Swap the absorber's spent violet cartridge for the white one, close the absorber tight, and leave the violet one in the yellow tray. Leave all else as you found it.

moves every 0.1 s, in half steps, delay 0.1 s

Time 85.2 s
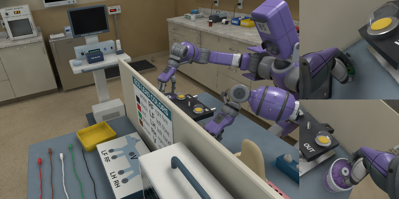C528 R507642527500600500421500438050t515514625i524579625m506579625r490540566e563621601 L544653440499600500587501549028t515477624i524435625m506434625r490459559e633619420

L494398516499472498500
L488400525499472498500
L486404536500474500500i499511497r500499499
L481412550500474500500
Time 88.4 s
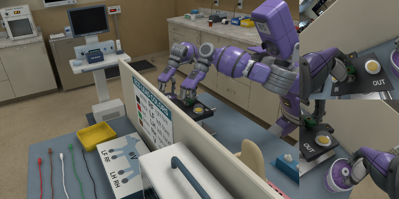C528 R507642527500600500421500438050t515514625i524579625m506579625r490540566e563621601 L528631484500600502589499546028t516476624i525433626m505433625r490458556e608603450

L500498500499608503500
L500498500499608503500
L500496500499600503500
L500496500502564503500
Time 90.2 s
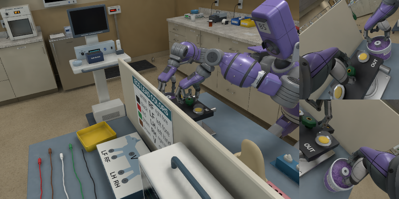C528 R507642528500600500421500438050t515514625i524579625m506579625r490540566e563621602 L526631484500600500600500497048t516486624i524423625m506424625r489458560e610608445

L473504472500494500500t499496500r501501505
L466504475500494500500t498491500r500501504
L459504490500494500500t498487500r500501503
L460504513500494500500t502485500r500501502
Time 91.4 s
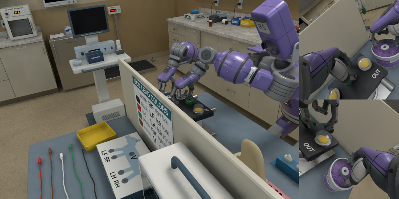C528 R507642528500600500421500438050t515514625i524579625m506579625r490540566e563621602 L523632486499600500599501513040t526478624i524423625m506423625r490460566e608606449

L495502450499494498500t492510501e504508488
L474504462500492500500t491501500e493506507
L461504479500494500500t490492500e485500525
L458502502500494500500t491484500
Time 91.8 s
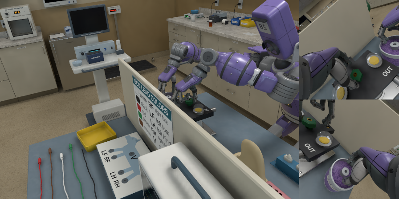C528 R507642527500600500421500438050t515514625i524579625m506579625r490540566e563621601 L520632478500600500598500519061t513500624i524423625m506423625r490460566e608607449

L465502524500494500500t497480500
L484502540500492500500t505482500
L505502545500492500500t510488500
L525504536500492500500t511497501
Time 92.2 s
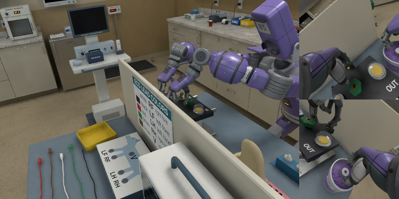C528 R506642527500600500421500438050t515514625i524579625m506579625r490540566e563621601 L516631484500600500597500524031t506469622i524423625m506423625r490460566e604606456

L538504520500494500500t510508502
L543506495500492500500t508516503
L538506474500492500500t502522504
L522504458500492500500t496522503
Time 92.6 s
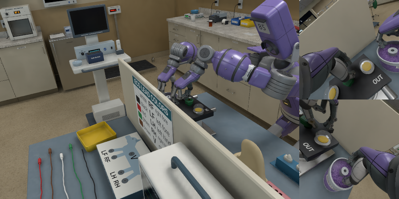C528 R507642528500600500421500438050t515514625i524579625m506579625r490540566e563621602 L523631485500600500596500529035t527473623i524423625m506423625r490460566e607605451

L502504450499492498500t490518502
L479506456499494498500t488508500
L465506471500494500500t488497500
L461504496500494500500t491488500
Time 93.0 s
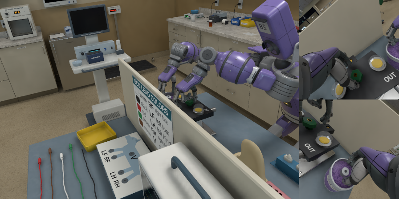C528 R507642527500600500421500438050t515514625i524579625m506579625r490540566e563621601 L521631477500600500594500534062t513500624i524423625m506423625r490460566e607606450

L463504516500494500500t499484500
L478504535500492500500t506483501
L498504546499492503500t513485501e490492524
L518504543501492502500t514494501e502488503
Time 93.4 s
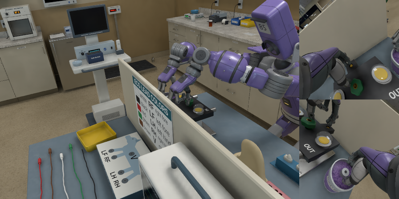C528 R507642527500600500421500438050t515514625i524579625m506579625r490540566e563621601 L517631481500600500592500539034t503473622i524423625m506423625r490460566e604605457

L534506532500494500500t513505502
L543506509499492498500t511515504
L543508485499492498500t505522505
L527506462500492500500t498523504
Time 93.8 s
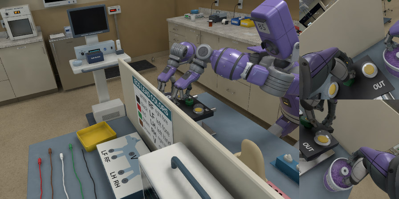C528 R506642528500600500421500438050t515514625i524579625m506579625r490540566e563621602 L523631485499600500590501544035t528473623i524423625m506423625r490460566e606604454

L509506453502492499500t495519502
L486506456501492497500t491509500
L470504467499494498500t490498500
L462504487498494501500t490488501
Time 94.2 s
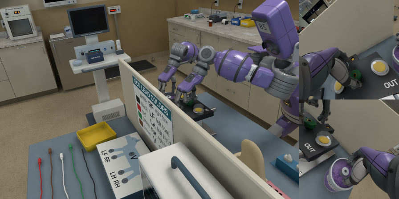C528 R507642528500600500421500438050t515514625i524579625m506579625r490540566e563621601 L523632478501600501587499549068t524506624i524423625m506423625r490460566e607604452

L460504499498492501500t491479501
L465504512498492501500t492470500
L476504522498490501500t499463500
L495504521501490502500t506458499
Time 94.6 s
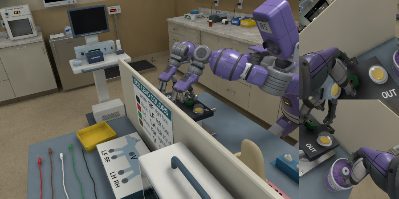C528 R508641528500600500421500438050t515514625i524579625m506579625r490540566e563621601 L519632482500600500585500553069t508507623i524423625m506423625r490460566e603604460

L512504511500490500500t506457496
L531504493500492500500t501465494e515488475
L538502478500492500500e521490464
L530500462499492498500t493490497
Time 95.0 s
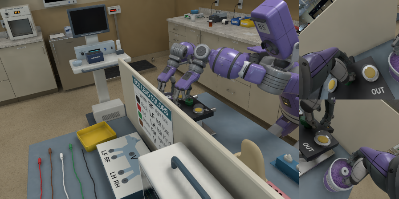C528 R506642528500600500421500438050t515514625i524579625m506579625r490540566e563622602 L523632485499600500581500558028t526466620i524423625m506423625r490460566e605603457

L515500448499494498500t488498500
L498500441499492498500t484502501
L485502440501492497500t479502501
L475504454501492497500t474498501
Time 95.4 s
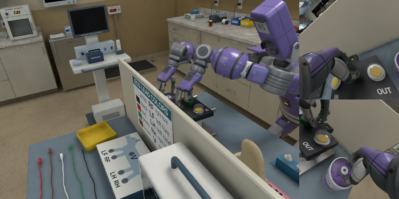C528 R506642529500600500421500438050t515514625i524579625m506579625r490540566e563621602 L522632480500600500578500563042t536480622i524423625m506423625r490460566e605603456

L470504474500494500500t471494500
L479504498497494499500t470491499
L493504525500496500500t476499498
L511502536500496500500t488504499
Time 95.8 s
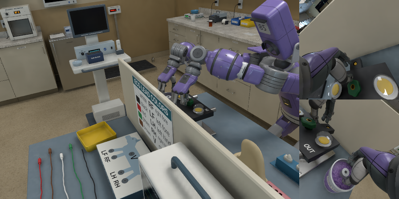C528 R507642527500600500422500438050t515514625i524579625m506579625r490540566e563621601 L518632478500600500573500568030t505469621i524423625m506423625r490460566e602604463

L526502533500496500500t492509500
L538502520500496500500t496518503
L547500511502496499500t498527505
L543486519501498497500t500536507e515484483
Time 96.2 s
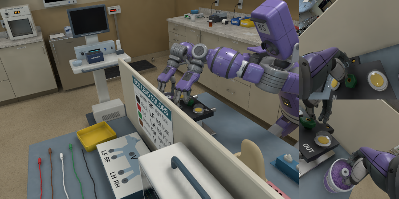C528 R506642527500600500421500438050t515514625i524579625m506579625r490540566e563621601 L524631480499600500570501571018t499456616i524423625m506423625r490460566e604603459

L531470530501492497500t506540507e508474512
L513474522500456500500t512528503e487480555
L503490508500422500500t514502502e476492592
L501500502500440500500t511490501
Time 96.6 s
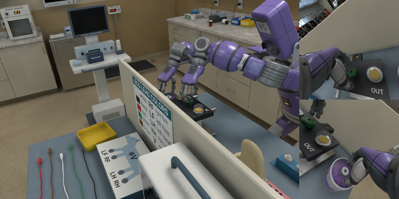C528 R507642528500600500421500438050t515514625i524579625m506579625r490540566e563621602 L528627484500600500546500589058t508496624i524423625m506423625r490460566e602599470

Lt507487501
hold
hold
L497502499499540498500
